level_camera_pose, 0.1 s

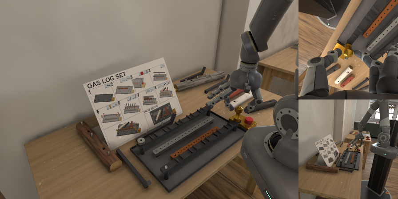R 349 510 707, 0 100 0, -93 0 37, 37, tips 0 -32 175, 30 122 159, 0 29 178, -30 124 157. Base. Camera 644, -3 54 84, 100 6 0
R587628427500600500407500537037t500500500i500500500m500500500r500500500 B500500500

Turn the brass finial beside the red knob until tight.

R587628426500600499400500494037t500499500i500503497
